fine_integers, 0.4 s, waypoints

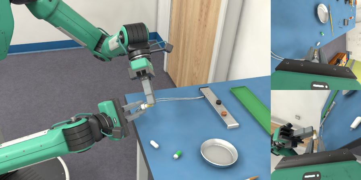R 569 272 71, 19 98 -5, 51 -14 -85, 16. L 592 298 93, 60 -33 -72, 33 -72 61, 20. Camera 1003 -266 610, -53 63 -57, 76 64 0
56927,27227,7058,-16211,-3007,-5800,1620,59189,29801,9339,24082,7093,7084,2000

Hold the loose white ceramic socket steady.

56573,27446,7507,-17148,-1641,-5501,1037,59226,29836,9399,24080,7084,7080,2000
